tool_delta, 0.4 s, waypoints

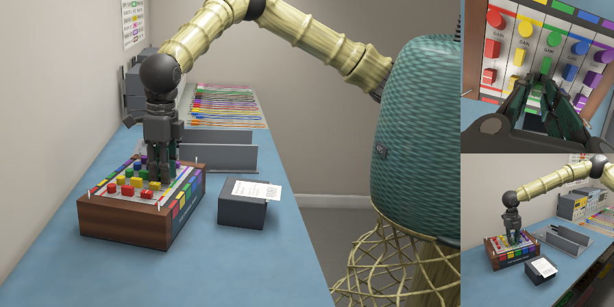R -141 394 826, 0 100 0, 24 0 97, 24. Base. Camera 511, 2 38 93, 100 -4 0

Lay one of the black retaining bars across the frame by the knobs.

R505515460500501500500 B500500500
